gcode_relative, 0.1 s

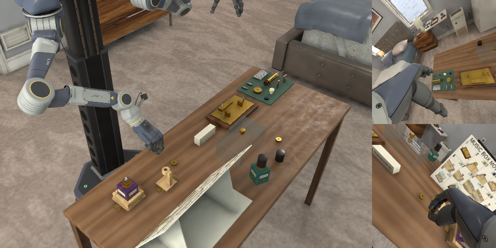R 452 -47 87, 1 0 -100, 93 38 0, 7, tips 15 36 125, 24 57 125, 6 58 126, -10 42 57, -22 41 52. L 262 499 425, 0 0 -100, -82 -57 0, 96, tips 15 12 123, 21 -106 124, 4 -106 125, -13 -107 122, -28 -104 102. Base. Camera 1295 -602 1091, -57 49 -66, 65 76 0

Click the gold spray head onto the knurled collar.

T1 G91 G1 X8.0 Y-20.3 Z9.1 A0.0 B0.0 C-2.2 S0.0
